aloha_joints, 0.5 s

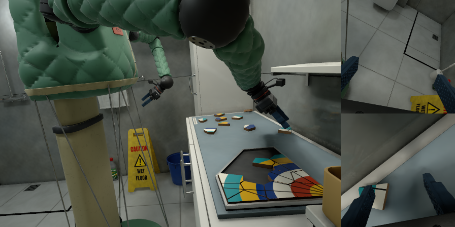R joints 71 32 -102 105 -150 77 -73, 786 -65 73, 59 -13 -80, -30 -95 -7, 70. L joints 7 97 -72 141 91 -77 63, 65 433 122, -82 -14 -55, -29 94 20, 110. Torso joints 858. Camera 515 -878 305, -20 96 -20, 98 18 -11
[0.125, 1.692, -1.253, 2.466, 1.588, -1.338, 1.107, 1.00, 1.246, 0.558, -1.782, 1.827, -2.627, 1.339, -1.278, 0.64, 0.858]

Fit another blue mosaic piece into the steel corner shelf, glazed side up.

[0.124, 1.691, -1.254, 2.470, 1.585, -1.337, 1.113, 1.00, 1.253, 0.448, -1.816, 1.708, -2.680, 1.321, -1.341, 0.64, 0.858]
